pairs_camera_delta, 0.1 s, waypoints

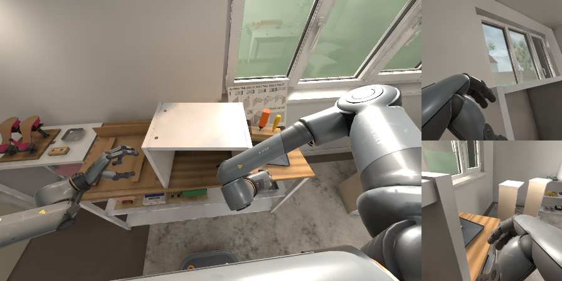R 171 141 609, -2 9 100, 99 -10 3, 55, tips 17 11 124, 27 82 125, 6 82 125, -16 83 121. L -290 85 548, 73 7 68, -18 98 10, 61, tips 17 -8 124, 27 -85 125, 6 -85 124, -13 -40 67. Base. Head -6 49. Camera 1525, 0 -66 -75

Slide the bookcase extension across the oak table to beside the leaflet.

R: position x=-28 y=+21 z=+42 rotation rx=+2.0 ry=+0.5 rz=+3.1 grip=-1 thumb thumb_x=+0 thumb_y=+0 thumb_z=+0 index index_x=+0 index_y=+0 index_z=+0 middle middle_x=+0 middle_y=+0 middle_z=+0 ring ring_x=+0 ring_y=+0 ring_z=+0 | L: position x=+6 y=+9 z=+11 rotation rx=-4.8 ry=-5.0 rz=-11.6 grip=+1 thumb thumb_x=-1 thumb_y=+0 thumb_z=+0 index index_x=+0 index_y=+0 index_z=+0 middle middle_x=+0 middle_y=+0 middle_z=+0 ring ring_x=+0 ring_y=+0 ring_z=+0 | base forward=+0 left=+0 turn_left=+0.0 | head pan=-0.4 tilt=+0.0
